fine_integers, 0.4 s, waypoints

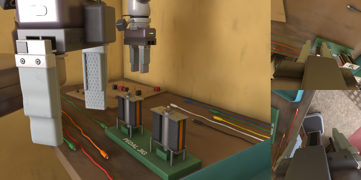R 331 -113 211, 0 0 -100, 0 -100 0, 94. L 269 379 179, 1 -2 -100, 87 -49 1, 32. Base. Camera 470 -338 304, -28 93 -25, 96 29 -1
33138,-11266,21076,31414,3,-27,9400,26901,37881,17900,26968,15759,-55,3223,0,0,0

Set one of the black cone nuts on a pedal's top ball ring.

33098,-11259,21091,31409,2,-32,9400,21562,51256,14060,25090,18755,45,3223,-2,-6,-3
